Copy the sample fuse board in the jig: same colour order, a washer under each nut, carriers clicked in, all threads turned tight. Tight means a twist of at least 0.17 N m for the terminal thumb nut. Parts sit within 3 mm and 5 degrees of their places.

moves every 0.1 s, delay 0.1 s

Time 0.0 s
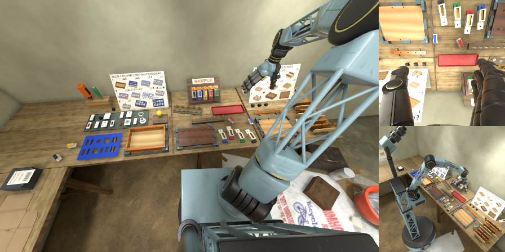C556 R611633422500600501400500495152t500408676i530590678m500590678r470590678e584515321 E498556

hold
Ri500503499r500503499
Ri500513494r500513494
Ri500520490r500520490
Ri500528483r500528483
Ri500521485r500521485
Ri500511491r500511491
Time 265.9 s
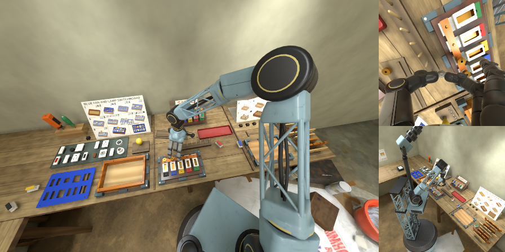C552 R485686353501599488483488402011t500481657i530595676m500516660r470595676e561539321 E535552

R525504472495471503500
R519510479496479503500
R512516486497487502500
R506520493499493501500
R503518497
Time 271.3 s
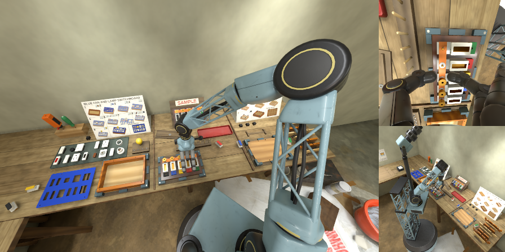C552 R494687347502600492509492401022t500476658i530624657m500522660r470621660e567536318 E535552

R495499551503533498500r500503497
R495500556503536498500
R495500557503537499500
R495501557503537499500r500503497
R495500556503536499500
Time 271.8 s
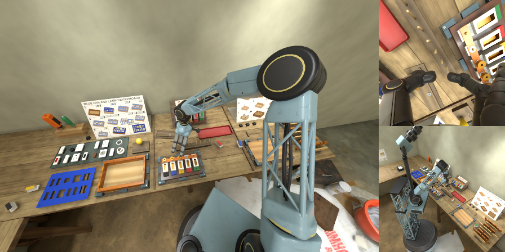C552 R490686375500600495448496414022t500476658i530624657m500522660r470620661e558542324 E535552

R496501550503532500500r500503497
R497503543503528500500r500503497
R498510532503521500500r500503497
R498518522503514500500r500507494
R499522511502507500500
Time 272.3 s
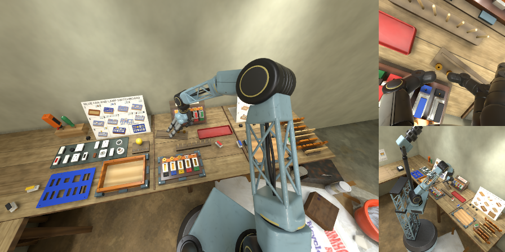C552 R488689398499600499413498451022t500476658i530624657m500522660r470617663e550552330 E535552

R501521503501503500500r500508493
R501515499r500503497
R501508499
R501503499
R501502499
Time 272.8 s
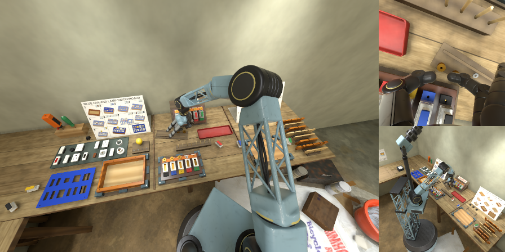C552 R487697400499600499411499455022t500476658i530624657m500522660r470624657e549555332 E535552

hold
hold
hold
R500507499
R500514499
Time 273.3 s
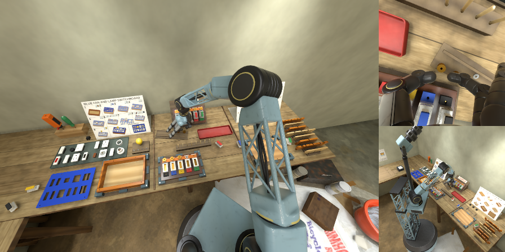C552 R487698400499600500411499455022t500476658i530624657m500522660r470625657e548556333 E535552

R501516500
R501513500500500501500
R501510499
R501507499
R501504500
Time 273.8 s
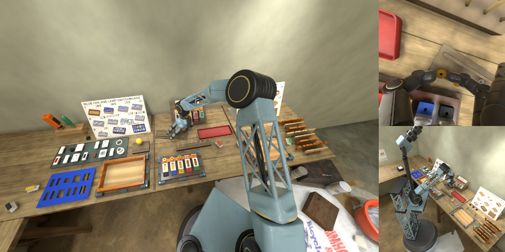C552 R487705400498600499411498455022t500476658i530624657m500522660r470625657e548560335 E535552

hold
hold
Rt500502500m500498500
Rt500505500m500495500
hold
Rt500501500m500495500
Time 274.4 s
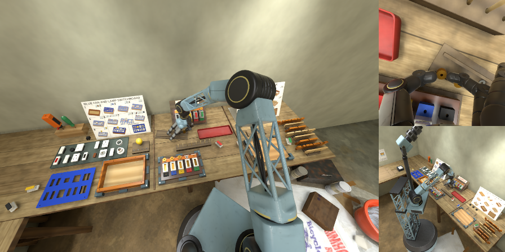C552 R487705400498600499411498455018t500478658i530624657m500519660r470625657e548560335 E535552

Ri500499500m500497498r500499501
Rt500502498i500497503m500495497r500494505
Ri500493505m500496497r500493506
R501500499t500504498i500492506m500495498r500492506
Ri500495504r500492506
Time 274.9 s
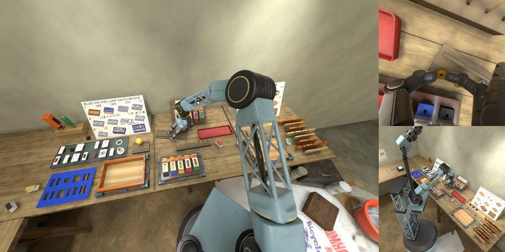C552 R487705400498600499411498455016t500478657i530619662m500518660r470619661e548560335 E535552

Rr500493505
Rt500503499
R500499499
R500491499
R501481499
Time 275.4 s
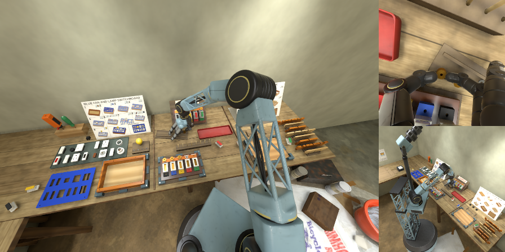C552 R487704400498600499411498455016t500478658i530613666m500518660r470612667e548559335 E535552

R502465497500498500500t500504498i500503498m500495498r500498501
R502454493500496500500i500501499m500494497r500496503
R502455484500490500500t500505498m500493497r500494504
R503465474500484500500i500498501m500492497r500493504
R505478462499476500500t500506497i500494504m500491496
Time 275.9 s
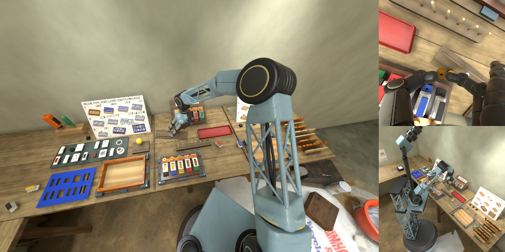C552 R488686395498600500416498445016t500479658i530614666m500518660r470607670e552548328 E535552

R506487452499469499500t500507497i500492505r500494503
R506494445499465500500i500492505m500490495r500494503
R506498442499463500500i500493504r500494503
R507500441499462500500i500493504r500495503
R507500442499462500500
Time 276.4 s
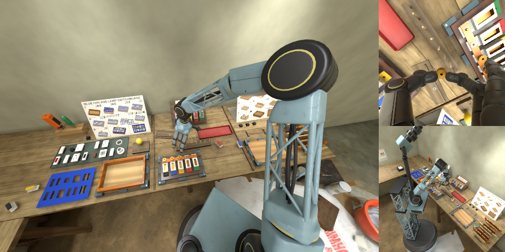C552 R491681368499600499463499407015t500479658i530604672m500518660r470598675e561536318 E535552

R506500447499466500500i500495502r500498501
R506503454499471500500
R504510466498478500500i500497501r500499500
R503518477498486500500i500497501
R501523488499493501500
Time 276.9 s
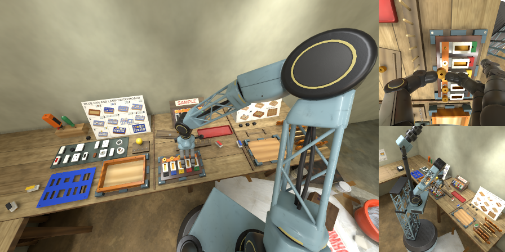C552 R494684345501600498515498401015t500479658i530597675m500518660r470595676e566530312 E535552

R501522494
R501514498500499500500
R502507500
R501503500
hold
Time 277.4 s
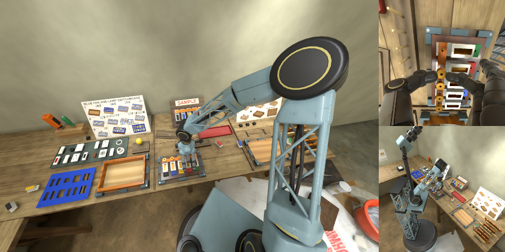C552 R494692342500600498520498402015t500479658i530595676m500518660r470595676e564534316 E535552

hold
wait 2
R500501500
R500503500499500498500
R500504499
R501505499
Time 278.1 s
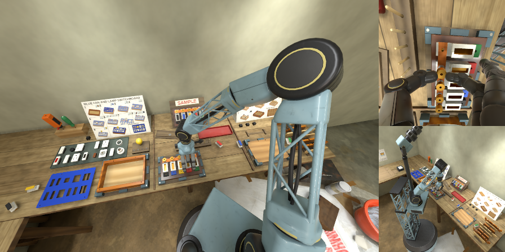C552 R494693342502600497520497402015t500479658i530595676m500518660r470595676e563535317 E535552

R502505499
R501505499
hold
R501500499
hold
hold
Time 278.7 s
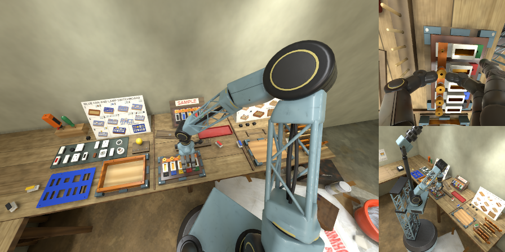C552 R494695342502600497520497402016t500478658i530595676m500518660r470595676e562536318 E535552

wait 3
Rt500506497m500491496
Rt500502499m500496499
Rt500499500m500501500
hold
R501500500t500499500
Rt500498500m500502500
Rt500497500i500502499m500503500r500502499
Rt500496500i500514492m500505500r500515492
Ri500520489r500520489
Ri500518489r500520488
Ri500513491r500515489
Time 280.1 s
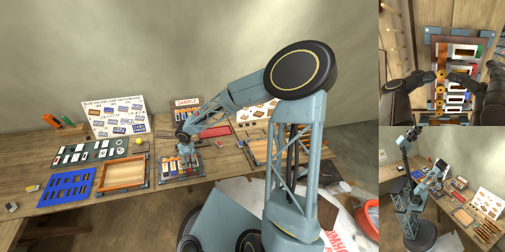C552 R494695342502600497520497402025t500475658i530613666m500523660r470614666e562536318 E535552

Ri500511492r500510492
hold
R507503500496501500500i500505496r500503497
R515507501491501500500r500501499
R517509508490501500500r500501499
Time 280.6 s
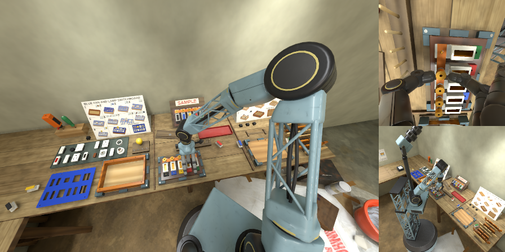C552 R497696343503600491519491402026t500474658i530624657m500524660r470622660e567540321 E535552

R511507514492500500500r500504496
R495504507495500500500
R481502497
R472500495500500499500
R469499501m500497499r500503497
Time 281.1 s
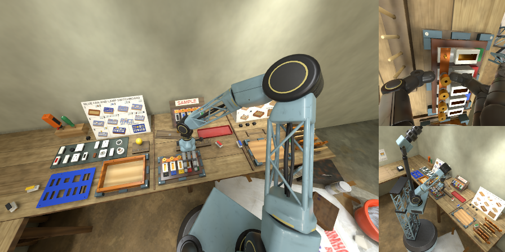C552 R493698345503598483519482403031t500474658i530625657m500528662r470622659e567547328 E535552

R480499492
R498497475m500496498r500503497
R514496478r500505496
R524497496m500499500
R530500504m500500501r500503497
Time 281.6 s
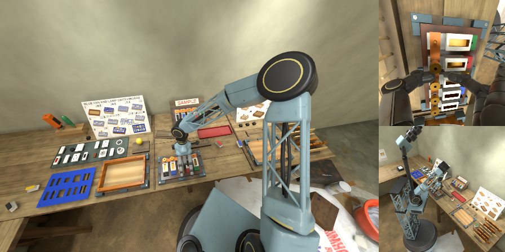C552 R492697339503599484519483403028t500472659i530625657m500523660r470624657e566544325 E535552

R534501499t500502499m500501500
R524502505t500505499
R505504522t500507498
R487505521t500503499
R478503504t500501500
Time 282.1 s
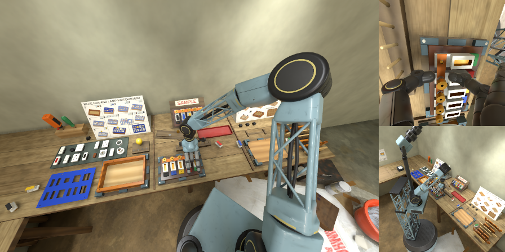C552 R499698345503598483519483403026t500474658i530625657m500524660r470625657e572545325 E535552

R472499495
R468498499t500499500m500496499
R480499492
R498497476m500496499
R515495478m500499500
